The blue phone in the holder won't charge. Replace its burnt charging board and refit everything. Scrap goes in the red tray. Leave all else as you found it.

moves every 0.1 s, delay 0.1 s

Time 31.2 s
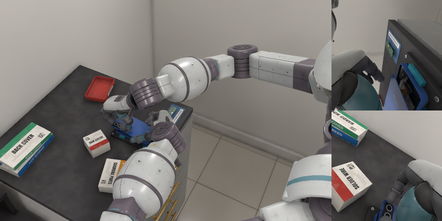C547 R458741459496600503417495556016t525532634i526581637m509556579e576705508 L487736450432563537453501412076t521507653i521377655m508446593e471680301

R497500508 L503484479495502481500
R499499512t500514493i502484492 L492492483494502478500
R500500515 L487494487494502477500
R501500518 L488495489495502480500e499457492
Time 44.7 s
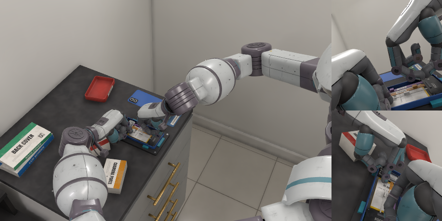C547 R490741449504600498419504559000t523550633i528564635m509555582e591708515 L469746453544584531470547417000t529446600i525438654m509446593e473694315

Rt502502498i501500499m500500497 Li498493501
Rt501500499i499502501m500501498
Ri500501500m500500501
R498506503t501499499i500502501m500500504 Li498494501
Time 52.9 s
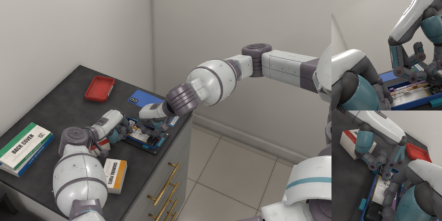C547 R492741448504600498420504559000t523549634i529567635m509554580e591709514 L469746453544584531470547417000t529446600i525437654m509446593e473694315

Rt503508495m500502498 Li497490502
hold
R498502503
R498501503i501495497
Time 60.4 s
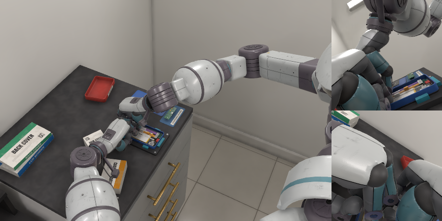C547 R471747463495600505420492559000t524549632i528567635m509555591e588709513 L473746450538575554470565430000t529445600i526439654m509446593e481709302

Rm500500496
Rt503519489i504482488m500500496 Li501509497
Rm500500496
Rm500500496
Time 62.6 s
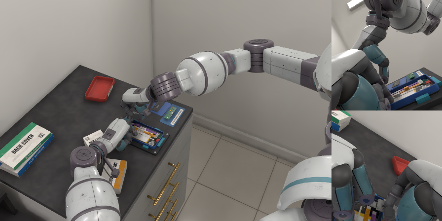C547 R475742474495600505420493559000t524550634i527567636m509556579e597704519 L473746450537575554470565430000t529445600i526440654m509446593e481709302

R513501541e531489516 Li501512495
R514502541e531490514 Li502512495
R513503540e531490512 Li502511496
R513505538e529491510
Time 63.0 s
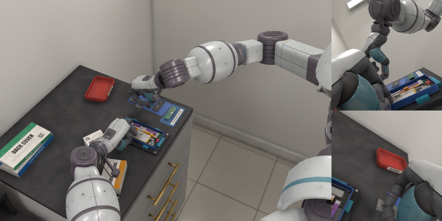C547 R481741489495600505420493559000t524550634i527567636m509556579e608701524 L474746450537575554470565430000t529445600i526440654m509446593e481709302

R510511530
R504519517
R499521506
R498516503
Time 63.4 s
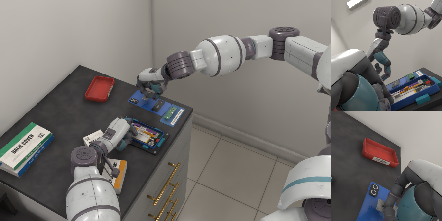C547 R486746501495600505420493559000t524550634i527567636m509556579e617700527 L474746450537575554470565430000t529445600i526441654m509446593e481709302

R498512502
R498510502
R498508501
R498505502
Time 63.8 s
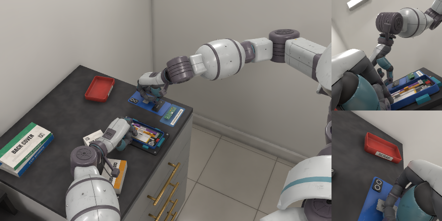C547 R486750501495600505420493559000t524550634i527567636m509556579e618701526 L474746450537575554470565430000t529445600i526441654m509446593e481709302

Li501510496
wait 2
Rt502509495i502491495
Rt500501500i500499500
Rt500499500i500501500
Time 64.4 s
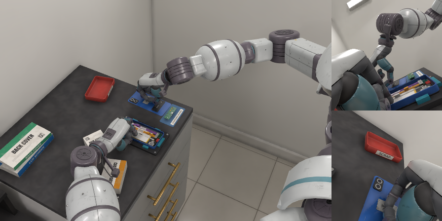C547 R486750501495600505420493559000t524550634i527567636m509556579e618701526 L474746450537575554470565430000t529445600i526440654m509446593e481709302

hold
Rt500498500i500502500m500500501
Rt500495499i499505499m500499506
Rt500493499i499507499m500498509
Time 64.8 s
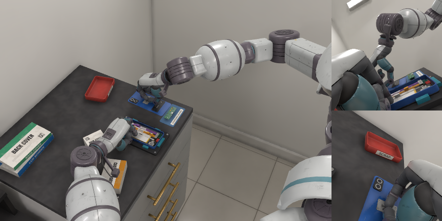C547 R486750501495600505420493559000t524548634i527569636m509556579e618701526 L474746450537575554470565430000t529445600i526440654m509446593e481709302

Rm500498509
Rt500497500m499500507
Rm499500505
hold
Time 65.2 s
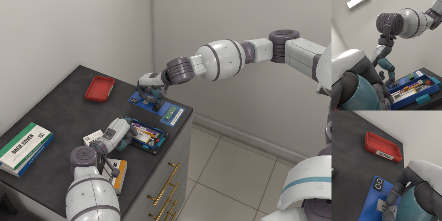C547 R486750501495600505420493559002t524542633i526575635m508554590e618701526 L474746450537575554470565430000t529445600i526440654m509446593e481709302

Ri500499500m500500502
hold
hold
hold
R498503501
hold
R498503501
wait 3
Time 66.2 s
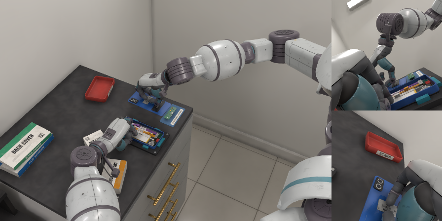C547 R486750501495600505420493559002t524542633i527575636m508554593e618701526 L474746450537575554470565430000t529445600i526440654m509446593e481709302

R498494502
R498484502
R498476502e497487505
R498473502
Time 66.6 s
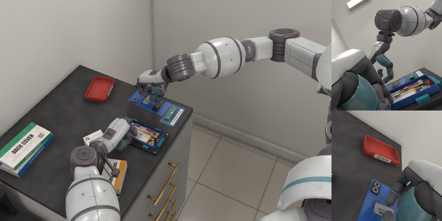C547 R486745501495600505420493559002t524542633i527575636m508554593e618700527 L474746450537575554470565430000t529445600i526440654m509446593e481709302

R498476502
R497484502
R498493502
hold
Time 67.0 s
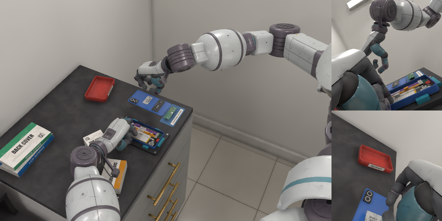C547 R486735501495600505420493559002t524542633i527575636m508554593e616695528 L474746450537575554470565430000t529445600i526440654m509446593e481709302

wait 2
Rt500499502i499502503
Rt500491509i497513512
Rt500473519i495533519
Rt502459518i496545513
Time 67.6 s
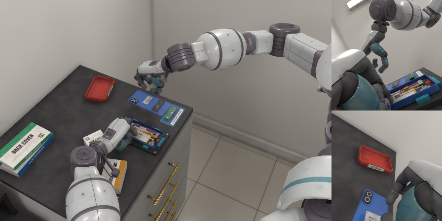C547 R486735501495600505420493559021t524531644i523591650m508554593e616695528 L474746450537575554470565430000t529445600i526440654m509446593e481709302

Rt500460510i499538504
Rt498471500
Rt497485497i501508498
Ri500502499
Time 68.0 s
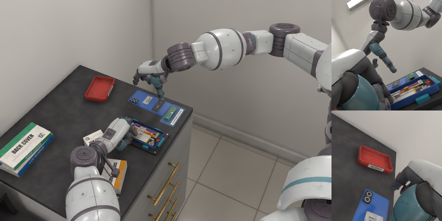C547 R486735501495600505420493559082t523489653i522628653m508554593e616695528 L474746450537575554470565430000t529445600i526440654m509446593e481709302

hold
hold
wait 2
R501502493500489499500t500507502i500491502 L502513504489502500500
R504500483500477499500t500511502i500488502 L502505506479504500500
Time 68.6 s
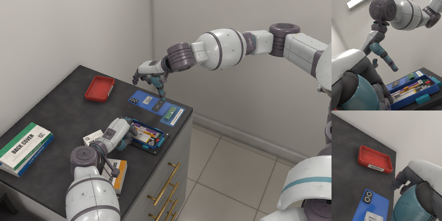C547 R486735500495600505418493557085t522486652i522629653m508554593e617695529 L474746450538576553470564429000t529445600i526440654m509446593e479707303

R507498478499472499500t500513501i500486501e517488506 L502498507475504500500e476452525
R509498476499471499500t500512500i500488500e515487506 L502494504476503500500e480453525
R509497474499470499500t499510499i499489500e512488505 L501499501485502500500i501507497e489472518
R509497473499469499500t499510500i499490501 L500506499494501500500i500501500
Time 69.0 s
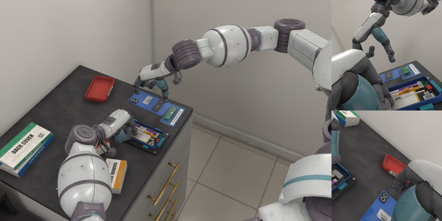C547 R490734490495600504402494519060t522502653i522611654m508554593e623690531 L474744452540589523466538414000t529446600i527446652m509446593e471690313

R508497472499469499500t500510500i500490500 L500512497i499495502
R508498473499469498500t500511500i500489500 L501516498i499495502
R507500474499469498500t500511500i500489500 L502520500
R505500473499470498500t500511500i501489500 L503524501i499497501
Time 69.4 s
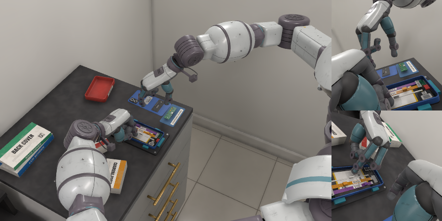C547 R493732477496600502404497473041t521515653i521598655m508554593e623687532 L474745450540589522466537413000t529446600i526442653m509446593e472690313

R503500470499470498500t500510500i501489500 L503525502i499496501
R500500467499470498500t500509500i501489500
R497500466499472498500t500509500i501489500e471503494
R496499466499475498500t500509500i501489500e469503493 Li499495502
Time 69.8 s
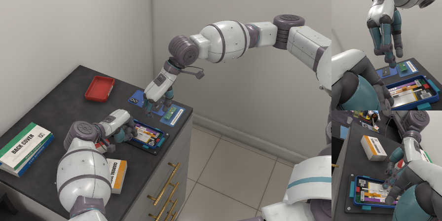C547 R495731463497600501425498434022t521527653i523584655m508554593e614688530 L474745450540589522466537414000t529447600i526442653m509446593e472691312

R496499471499480498500t500510500i501490500e471505492
R496501478499485498500t500510500i500495500e477504493
R496501489499491499500t500504500i500499500 Li499494502
Rt501503499i501494499m500500499 Li499495502
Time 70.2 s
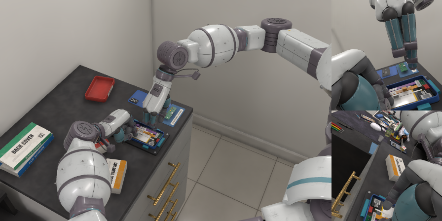C547 R495730451498600500446499416005t521538653i524574655m508554593e604690527 L474745450540589522466537414000t529446600i526443653m509446593e472691313

Rt500501500i500499500m500501500
Rt500504500i500499500 Li499494502
Rm500500501
Ri500497499
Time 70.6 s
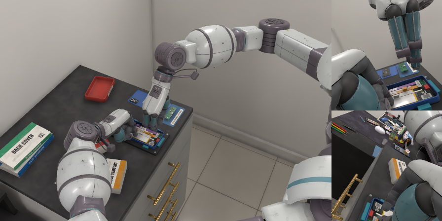C547 R495730451499600500447499415002t521541653i524572655m508555593e604690527 L474745450540589522466537414000t529445600i526443653m509446593e472691313

Rt501508497i502491497m500499497 Li498492502
R496501503t500501500i500501500m500500499
Rt500505498i500497499m500500498 Li498492502
R497502503t501509498i501493498m500500496 Li498491502
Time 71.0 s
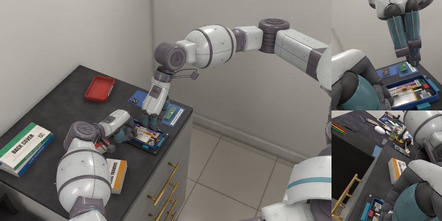C547 R495730450499600500447499415000t522546652i525567653m508554591e604690527 L474745450540589522466537414000t529446600i526442653m509446593e472691312

Rt501514495i502487495
Rm500500496
R497507503t499494502i499507502m500500505 Li498490503
R496515504t499493502i499508502
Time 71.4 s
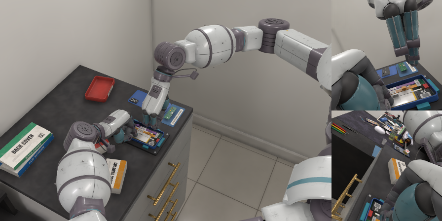C547 R494730450499600500447499415000t522550651i525565653m508554587e604690527 L474745450540589522466537414000t529447600i526441653m509446593e472691312

R495521504i499507502
R495521504 Li498491502
R496517504
Li498493502
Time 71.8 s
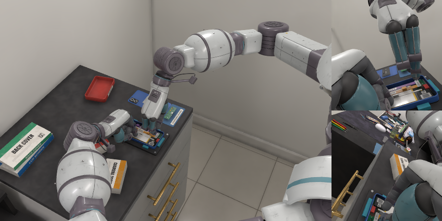C547 R494737451499600499447499415000t521544653i524573655m508554593e604693526 L474745450540589523466537414000t529445600i526441653m509446593e472691313

Li498492503
Li498491503
Li498493502
R499505502 Li498490503
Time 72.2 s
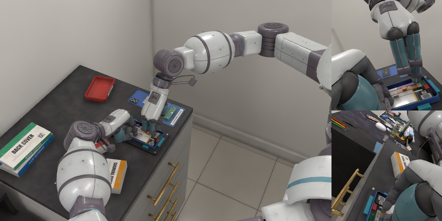C547 R493738451499600500447499415000t521544653i524573655m508554593e604694526 L474745450540589522466537414000t529445600i526441653m509446593e472691312

R501509501501500499500
R501511501
R499510501
R498508502
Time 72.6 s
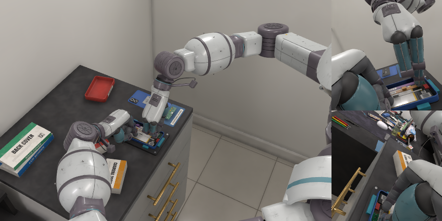C547 R494740451499600501447500415000t521544653i524573655m508554593e605694526 L474745450540589523466537414000t529446600i526441653m509446593e472691312

Li498490503
hold
Rt501500501 Li498490503
hold
hold
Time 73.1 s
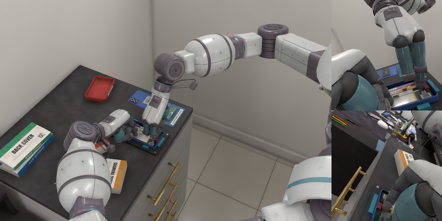C547 R495742451499600501447500415000t521544653i524573655m508554593e605695526 L474745450540589523466537414000t529445600i526441653m509446593e472691312

Li498489503
R498503503t500499500
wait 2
R498503503t500501500i500499500
Rt500504500i500496500
hold
Rt500504500i501495500
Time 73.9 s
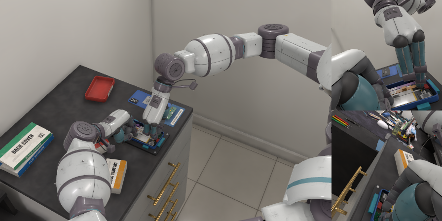C547 R495742451499600501447500415000t521547653i524571655m508554593e605695526 L474745450540589523466537414000t529445600i526441653m509446593e472691312

Rt500499500i501495500 Li498489503
Rt500501500
Rt500504498i500496498m500500499
Rt501508498i501493497m500500496 Li498488503
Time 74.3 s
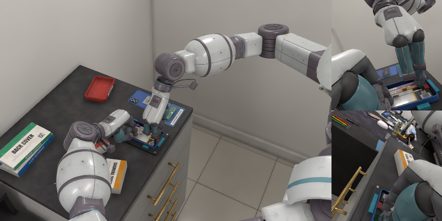C547 R495742451499600501447500415000t521547654i525568656m508554593e605695526 L474745450540589523466537414000t529445600i526441653m509446593e472691312

Rt501511497i502491496
Rm500500496
Rm500500496
Rm500500496
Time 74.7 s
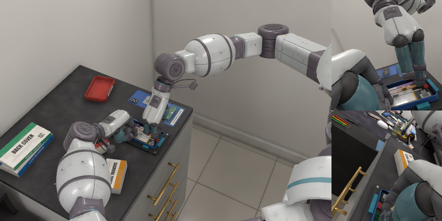C547 R495742451499600501447500415000t521547654i525569655m508554589e605695526 L474745450541589523466537414000t529446600i526440654m509446593e472691312

Ri501490497m500500496
hold
R498503504m500500496
R498503505 Li497489503
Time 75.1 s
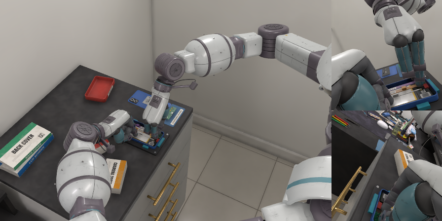C547 R495742451499600501447500415000t521547654i525569655m508554584e605695526 L474745450541589523466537414000t529446600i526440654m509446593e472691312

R498502505m500500496
R497501504 Li498490502
R497500504m500501498
R497499504 Li497488503
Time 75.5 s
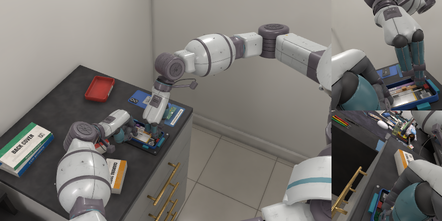C547 R495742451499600501447500415000t522549653i524570656m508555579e605695526 L474745450541589523466538414000t529445600i526439653m509446593e472691312

R497498504 Li497484504
R497497503t500505498i501491497 Li498491503
R495497502t500506498i501492497
R494496503i501491497 Li498492502
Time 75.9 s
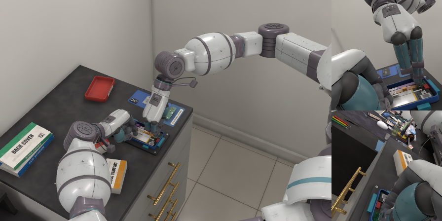C547 R495740451499600501447500415000t522552652i525567655m508555579e605694526 L474745450540589523466537414000t529445600i526439653m509446593e472691312

R495498503 Li498493502
Li497489503
Li499496501
Rt500504499i501495498m500501498 Li498491503
Rt500500499i500498500m500501499 Li499499501
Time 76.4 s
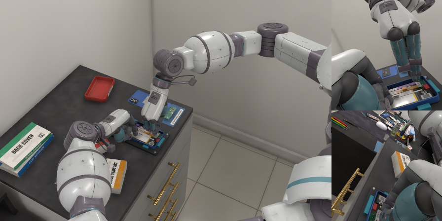C547 R494738451499600501447500415000t522551652i525567655m508555579e604694526 L474745450540589523466538414000t529445600i526440653m509446593e472691313

R499506502t500498500i500501500m500500502 Li499500500
R501510501t500495500i500503500m500500507 Li500501500
Rt500493501i500506500m500498513 Li499499500
Ri499505500m500499507
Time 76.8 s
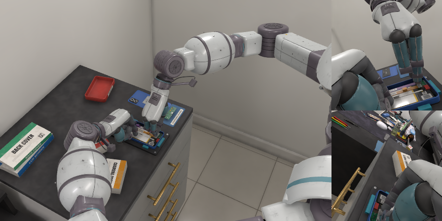C547 R495740451499600501447500415000t521548653i525569655m508556582e605694526 L474745451540589523466538414000t529445600i526442653m509446593e472691313

Rm500500507 Li499500500
R497503502t500499500m500500504
Li500501500
Ri500499500 Li500503499
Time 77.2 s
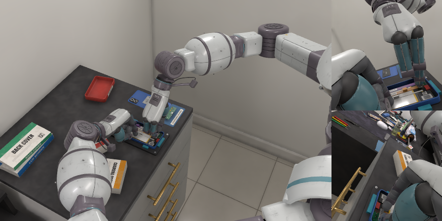C547 R495740451499600501447500415000t521543653i524573655m508555592e605694526 L474745451540589523466537414000t529445600i526442653m509446593e472691313

Re499496501 Li501505498
R497503501 Li501506497
R497502501
Li501506497
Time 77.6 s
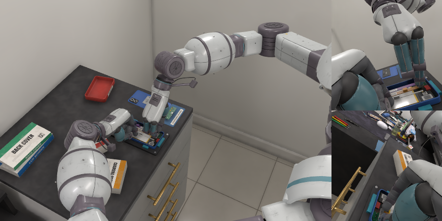C547 R494740451499600501447500415000t521543653i524572655m508554592e605693526 L474745451540589523466537414000t529445600i526444652m509446593e472691313

Li501505498
hold
R497503501 Li501506498
R497505501 Li501508497
R498507502 Li501509496
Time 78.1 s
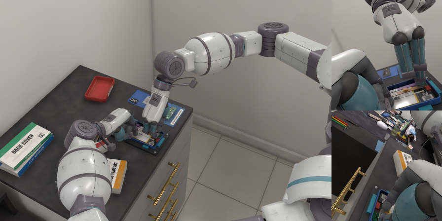C547 R494740451499600501447500415000t521544653i524572655m508554592e605694526 L474745451540589523466537414000t529445600i527444652m509446593e472691313

R498507502 Li501508496
R498506502 Li502509496
Li502510495
Li502510495
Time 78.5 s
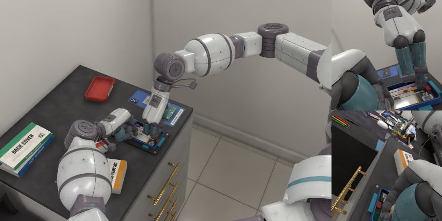C547 R495742451499600501447500415000t522545653i524572655m508554592e605694526 L474745451540589523466537414000t529445600i527445652m509446593e472691313

Li501510495
R497504502t500497501
Rt500500501i501497500
Rt500502501i501496500 Li502510495
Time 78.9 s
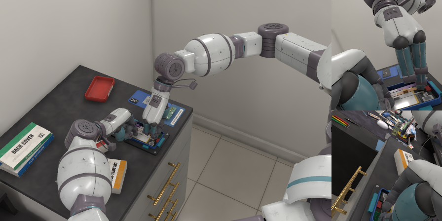C547 R494742451499600501447500415000t522545653i524572655m508554592e605694526 L474745451540589522466537414000t529445600i527446651m509446593e472691313

Rt500503500i501495500
Rt499505500i500494500 Li502511495
Rt500501500i500497500
Rt500507498i501492497m500500499
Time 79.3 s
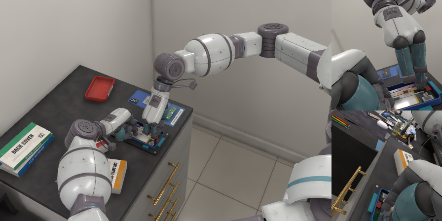C547 R494742451499600500447500415000t522548653i525569656m508554592e605694526 L474745451540589522466537414000t529445600i527446651m509446593e472691313

Rt501515495i502486494m500499496
R498504502t501520493i503482493 Li501510495
Rm500500496
Rt502520493m500500496 Li500507496
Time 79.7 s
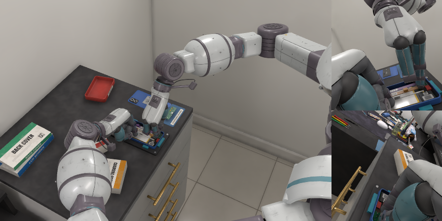C547 R494742451499600500447500415000t521548654i525565655m508554589e605694526 L474745451540589523466537414000t529446600i529447651m509446593e472691313

Rm500500496 Li499509496
Rm500500496 Li498506497
hold
Rm500500496
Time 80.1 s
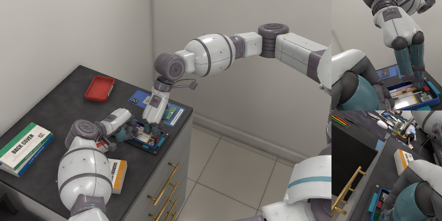C547 R494742451499600500447500415000t521549653i524568656m508554584e605694526 L475745451541589522466537414000t529446600i527447651m509446593e472691313

R498502502 Li500505497
R497501502m500501497 Li500504498
R497499502
R497498502
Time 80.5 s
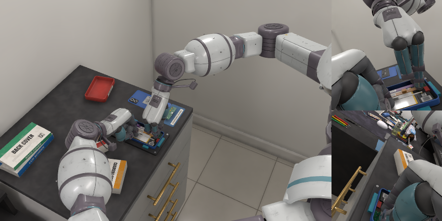C547 R494742451499600500447500415000t521549653i524568656m508555580e605694526 L475745451541589522466537414000t529445600i527447651m509446593e472691313

R497498502t502516495i503483494m500501499
R496498502t502511497i502488496 Li500504498
R494496503t502509498i502490497m500501499
R494497503
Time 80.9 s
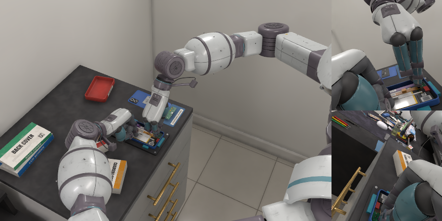C547 R494739451499600501447500415000t521549654i525567656m508556579e604693526 L475745451541589522466537414000t529445600i527447651m509446593e472691313

hold
R497502501t501509497
hold
hold
